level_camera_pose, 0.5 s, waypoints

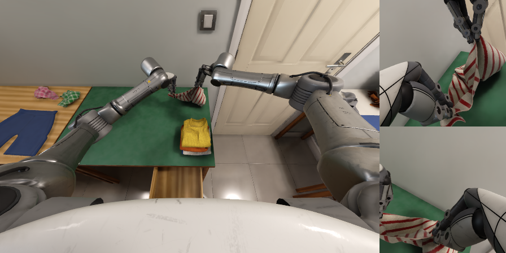R 47 507 645, -37 92 -7, -18 0 98, 0, tips 18 45 135, 26 52 135, 9 53 136, -11 51 132. L -108 536 625, 1 100 0, -44 0 -90, 0, tips 17 -43 135, 25 -54 136, 9 -53 136, -11 -51 131. Base. Head 0 56. Camera 1496, 0 83 55, 100 0 0
R512627411463592493482500598000t500500500i500500500m500500500r500500500 L473634406501600500456500410000t500500500i500500500m500500500r500500500 B500500500 E500500

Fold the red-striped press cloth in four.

R510618409474596494480500598000t505539478i493479490m496487493 L468625407500600500458500409000t506458478i494523489m496512493r500499500 B501500500
